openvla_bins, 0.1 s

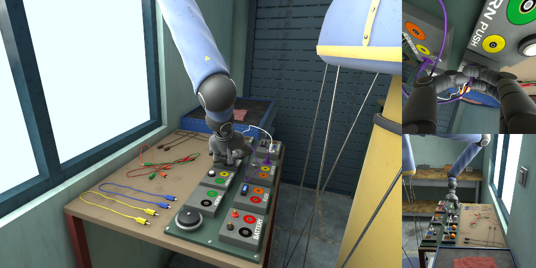R 112 88 860, 23 50 84, -97 16 17, 0, tips 0 -10 158, 15 -3 157, -15 16 160. Base. Camera 453, 1 -93 -36

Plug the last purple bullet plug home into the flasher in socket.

128 126 127 128 128 128 0 128 126 130 128 130 130 128 130 130 128 128 128
